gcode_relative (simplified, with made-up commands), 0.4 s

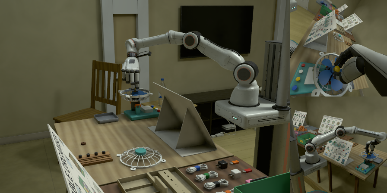R 589 -384 192, 1 4 -100, 35 94 4, 25, tips 21 41 177, 33 87 178, 9 88 178, -14 57 94, -30 55 85. Base. Camera 1097 1403 631, -29 -92 -26, -95 31 -1

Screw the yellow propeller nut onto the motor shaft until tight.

G91 G1 X-0.2 Y0.3 Z0.2 A-0.1 B-0.4 C-5.5 S6.9
M100 (thumb) 1.1 5.8 -2.9
M100 (index) 0.1 -4.1 -0.9
M100 (middle) -1.0 -4.0 -1.4
M100 (ring) 0.1 -0.1 -6.3
M100 (little) 0.9 1.2 -6.8
